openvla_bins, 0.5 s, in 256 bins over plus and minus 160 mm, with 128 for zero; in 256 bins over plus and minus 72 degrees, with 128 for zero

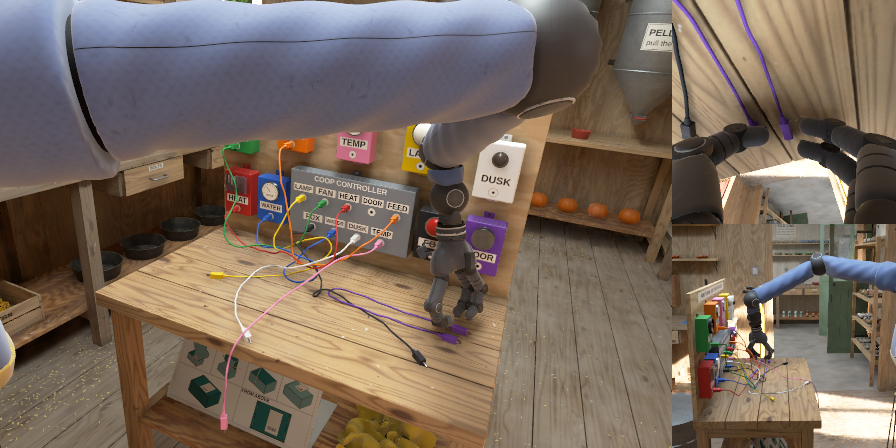R 252 204 940, 10 98 17, 77 -18 61, 34, tips 0 -29 159, 15 27 160, -15 28 160. Base. Camera 542, 8 -93 -37

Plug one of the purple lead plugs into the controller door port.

130 138 134 128 128 128 32 128 131 128 128 123 128 128 124 128 128 128 128
